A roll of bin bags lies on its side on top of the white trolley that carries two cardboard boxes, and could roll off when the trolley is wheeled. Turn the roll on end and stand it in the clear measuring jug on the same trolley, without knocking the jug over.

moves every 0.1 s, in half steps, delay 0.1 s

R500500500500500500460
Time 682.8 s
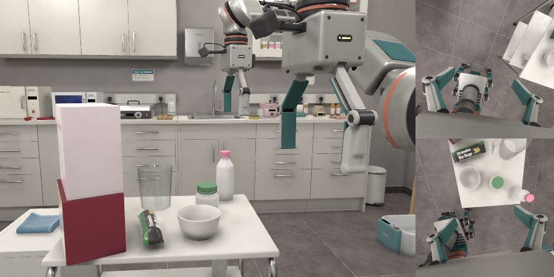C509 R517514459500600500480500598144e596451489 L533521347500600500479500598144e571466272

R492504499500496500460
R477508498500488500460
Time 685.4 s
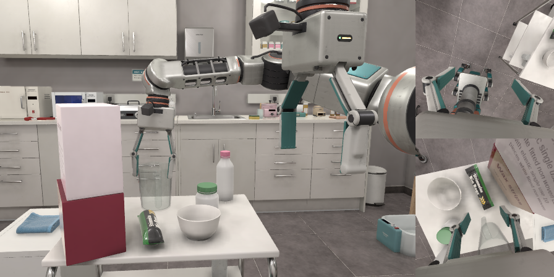C509 R459557455493599487401491487082e548486473 L533521347500600500479500598144e571466272

R489550494496472503500
R493542495498478500500
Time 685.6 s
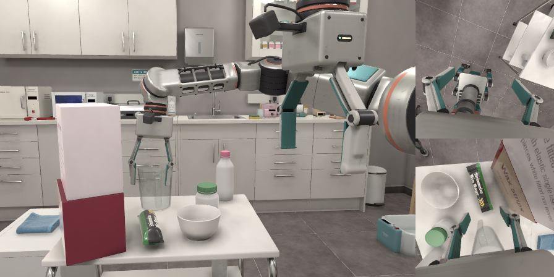C509 R458563455494599485403490476082e546489472 L533521347500600500479500598144e571466272

R497528496498486502500
R498514498
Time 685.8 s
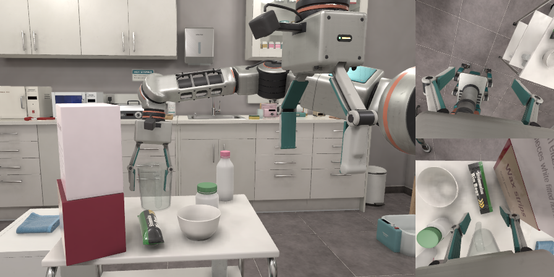C509 R458565454494599484404490472082e545491472 L533521347500600500479500598144e571466272

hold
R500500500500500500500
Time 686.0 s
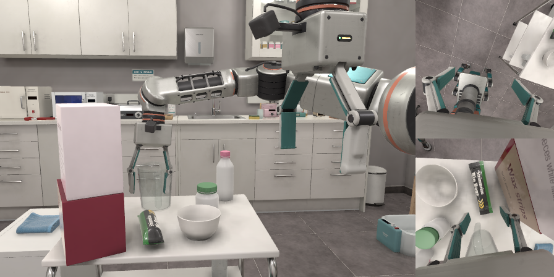C509 R458565454494598484405489471082e546492472 L533521347500600500479500598144e571466272

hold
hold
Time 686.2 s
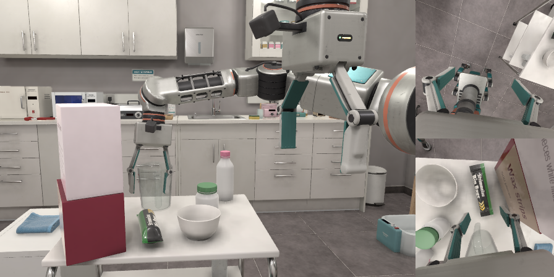C509 R458565454494598484405489472082e545492472 L533521347500600500479500598144e571466272

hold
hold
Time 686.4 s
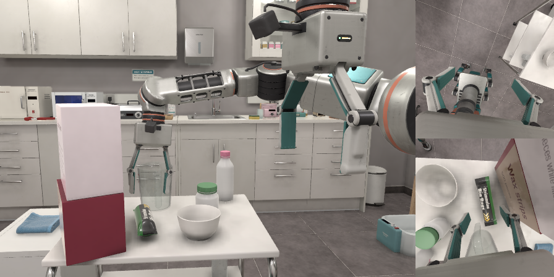C509 R458565454494598484405489472082e545492472 L533521347500600500479500598144e571466272

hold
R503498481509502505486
